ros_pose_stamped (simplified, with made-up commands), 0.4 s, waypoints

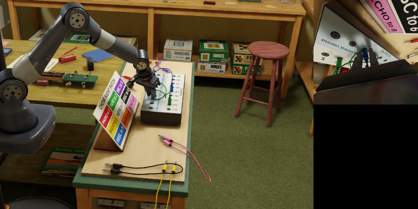R 568 325 101, 18 35 -92, -86 51 3, 21. Base. Camera 772 -1329 998, -9 86 -49, 99 12 2
pose: {position: {x: 0.5681, y: 0.3250, z: 0.1012}, orientation: {x: -0.480, y: 0.854, z: 0.111, w: 0.169}}
gripper: {position: 0.0214}
base: {forward: 0.0000, left: 0.0000, turn_left: 0.000}

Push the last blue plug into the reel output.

pose: {position: {x: 0.5656, y: 0.3236, z: 0.1001}, orientation: {x: -0.412, y: 0.905, z: 0.058, w: 0.087}}
